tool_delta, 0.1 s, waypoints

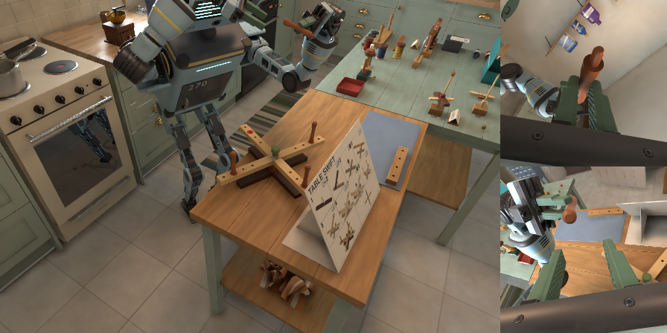R 45 334 1042, 87 49 3, -10 23 -97, 45. L 168 358 1060, -63 -5 -77, 39 -88 -27, 13. Base. Camera 1661, 2 67 75, 100 -3 0

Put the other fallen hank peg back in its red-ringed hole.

R514487503499507504500 L500500500500500500497 B500500500
